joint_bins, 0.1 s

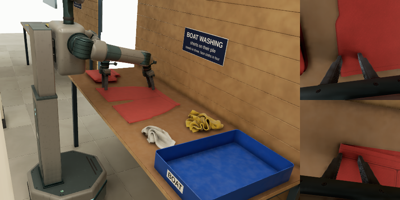R joints 78 -4 -101 58 -113 68 -111, 742 103 820, 31 0 -95, 1 -100 0, 49. L joints 73 49 -107 138 60 -79 94, 372 215 819, 0 0 -100, 0 -100 0, 50. Torso joints 740. Base. Camera -343 -1696 1611, 47 79 -40, 87 -48 8

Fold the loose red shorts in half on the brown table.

128 128 128 127 128 128 128 98 127 128 128 128 127 128 128 99 128 128 128 128
